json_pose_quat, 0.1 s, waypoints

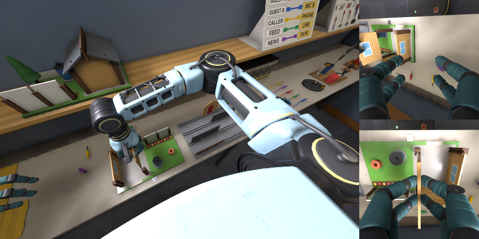R 355 56 958, -1 3 -100, 0 100 3, 0, tips 19 -7 130, 19 7 130, -19 7 131, -19 -7 130. L 345 365 1002, 0 -50 -87, 0 87 -50, 49, tips 19 33 131, 19 -33 131, -19 -33 131, -19 33 131. Base. Head -26 54. Camera 118 -30 1412, 52 -26 -81, -44 -90 0
{"right": {"position": [0.355, 0.056, 0.958], "rotation": [0.003, -0.002, -1.000, -0.015], "gripper": 0.000, "thumb": [0.019, -0.007, 0.130], "index": [0.019, 0.007, 0.130], "middle": [-0.019, 0.007, 0.131], "ring": [-0.019, -0.007, 0.130]}, "left": {"position": [0.345, 0.365, 1.002], "rotation": [0.001, -0.001, -0.966, 0.259], "gripper": 0.049, "thumb": [0.019, 0.033, 0.131], "index": [0.019, -0.033, 0.131], "middle": [-0.019, -0.033, 0.131], "ring": [-0.019, 0.033, 0.131]}, "base": [0.000, 0.000, 0.000], "head": [-0.456, 0.949]}

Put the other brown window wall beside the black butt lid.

{"right": {"position": [0.357, 0.055, 0.952], "rotation": [-0.005, -0.002, -1.000, -0.001], "thumb": [0.019, 0.015, 0.118], "index": [0.019, -0.024, 0.109], "middle": [-0.019, -0.026, 0.108], "ring": [-0.019, 0.026, 0.108]}, "left": {"rotation": [0.001, 0.000, -0.966, 0.257], "gripper": 0.050, "thumb": [0.018, 0.033, 0.131]}, "head": [-0.446, 0.942]}
